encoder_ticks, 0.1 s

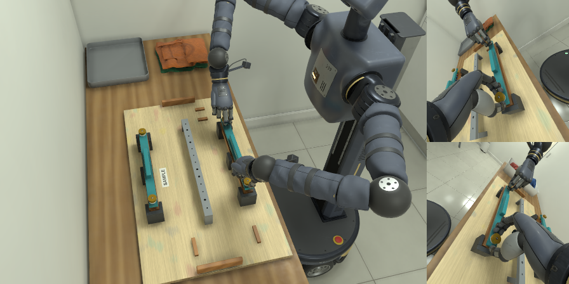R joints 107 44 -126 117 112 -29 -32, 421 -84 118, 0 1 -100, 8 100 1, 33, tips 15 23 124, 24 71 125, 6 71 125, -10 40 66, -22 40 59. L joints 102 68 -119 116 115 -44 -50, 423 212 118, 0 0 -100, -14 99 0, 21, tips 15 -28 125, 24 -63 125, 6 -64 125, -10 -42 60, -21 -41 54. Torso joints 686. Base. Camera 721 911 1143, -16 -65 -75, -97 23 1
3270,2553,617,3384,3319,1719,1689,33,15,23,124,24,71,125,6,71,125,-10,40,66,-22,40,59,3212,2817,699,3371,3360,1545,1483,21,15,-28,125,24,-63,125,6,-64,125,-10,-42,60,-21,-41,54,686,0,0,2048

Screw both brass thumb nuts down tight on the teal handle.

3239,2557,657,3362,3358,1671,1597,25,15,27,124,24,66,125,6,67,125,-10,40,65,-21,39,60,3212,2817,699,3370,3361,1545,1483,4,17,-45,120,23,-56,123,5,-55,122,-10,-41,59,-21,-41,55,686,0,0,2048
